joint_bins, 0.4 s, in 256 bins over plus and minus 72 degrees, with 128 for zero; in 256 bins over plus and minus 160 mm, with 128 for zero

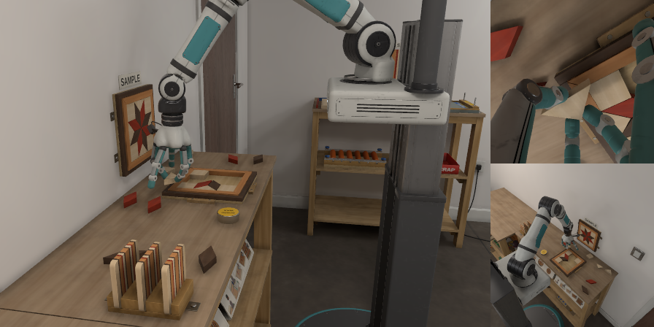R joints -19 49 97 -1 32 -164, 594 181 69, 4 1 -100, -100 -6 -4, 25, tips 0 -21 146, 96 -31 142, 12 16 146, -12 17 147, -96 -31 141. Torso joints 844. Base. Camera 185 1283 465, 17 -94 -30, -98 -18 0

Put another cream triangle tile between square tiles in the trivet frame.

141 123 142 128 117 122 17 128 128 128 128 128 128 128 128 128 129 128 128 129 128 129 128 128 128 128
